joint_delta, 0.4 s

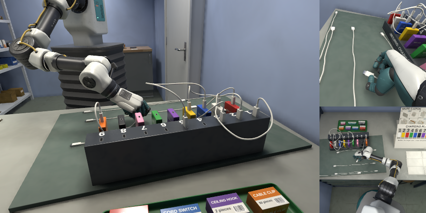R joints -8 49 96 69 -46 3, 419 -404 33, 1 38 -93, 100 1 2, 12, tips 18 28 106, 18 66 108, 7 43 74, -10 40 66, -21 39 60. Torso joints 437. Base. Camera 684 -1013 347, -25 89 -39, 96 27 -2

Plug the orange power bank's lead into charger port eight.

R524480427598504415500t500500500m500500500r500500499l500500499 B500500500
